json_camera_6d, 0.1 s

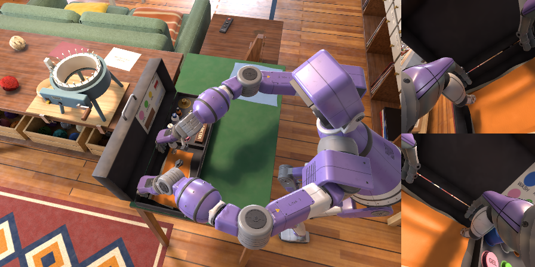R -136 71 1197, 2 57 82, -97 -19 16, 29, tips 15 25 125, 21 69 125, 4 69 125, -12 70 122. L -180 218 1104, 5 50 86, 97 18 -16, 29, tips 15 -25 124, 21 -69 125, 4 -69 125, -13 -69 122. Base. Camera 1096, -4 -54 -84
{"right": {"position": [-0.136, 0.071, 1.197], "rotation": [-0.242, 0.800, -0.549, -0.970, -0.185, 0.158], "gripper": 0.029, "thumb": [0.015, 0.025, 0.125], "index": [0.021, 0.069, 0.125], "middle": [0.004, 0.069, 0.125], "ring": [-0.012, 0.070, 0.122]}, "left": {"position": [-0.180, 0.218, 1.104], "rotation": [0.239, -0.845, 0.478, 0.970, 0.183, -0.160], "gripper": 0.029, "thumb": [0.015, -0.025, 0.124], "index": [0.021, -0.069, 0.125], "middle": [0.004, -0.069, 0.125], "ring": [-0.013, -0.069, 0.122]}, "base": [0.000, 0.000, 0.000]}

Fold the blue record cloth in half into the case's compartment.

{"right": {"position": [-0.136, 0.059, 1.178], "rotation": [-0.242, 0.800, -0.549, -0.970, -0.186, 0.157], "gripper": 0.029, "thumb": [0.015, 0.025, 0.125], "index": [0.021, 0.069, 0.125], "middle": [0.004, 0.069, 0.125], "ring": [-0.012, 0.070, 0.122]}, "left": {"position": [-0.179, 0.206, 1.084], "rotation": [0.239, -0.846, 0.478, 0.970, 0.183, -0.161], "gripper": 0.029, "thumb": [0.015, -0.025, 0.124], "index": [0.021, -0.069, 0.125], "middle": [0.004, -0.069, 0.125], "ring": [-0.013, -0.069, 0.122]}, "base": [0.000, 0.000, 0.000]}
